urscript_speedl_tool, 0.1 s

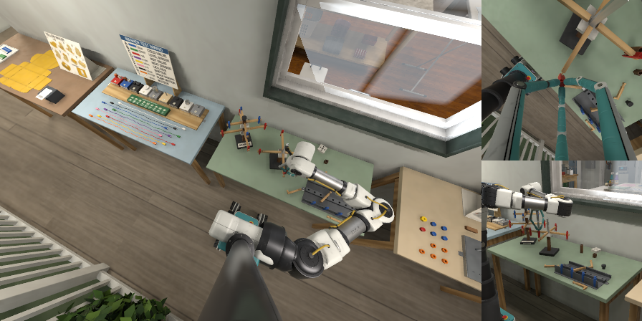R 275 921 312, 2 100 5, 100 -1 -5, 8, tips 0 -10 198, 10 6 199, -8 5 199. Base. Camera 1178, 0 92 38, 100 0 0

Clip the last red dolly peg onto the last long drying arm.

speedl(in_tool([0.000, 0.005, 0.011, 0.00, 0.00, 0.00]), a=5)
rq_move(255)
set_thumb([0.000, 0.000, 0.000])
set_index([0.000, 0.000, 0.000])
set_middle([0.000, 0.000, 0.000])
set_base([0.000, 0.000, 0.00])
